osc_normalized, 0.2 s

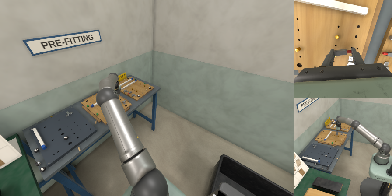R 680 -330 42, 14 0 -99, 26 -96 3, 49. Base. Camera -14 84 674, 49 -60 -63, -78 -63 0

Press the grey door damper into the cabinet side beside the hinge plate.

[0.032, -0.189, -0.039, 0.030, -0.034, -0.272, 0.30, 0.000, 0.000, 0.000]
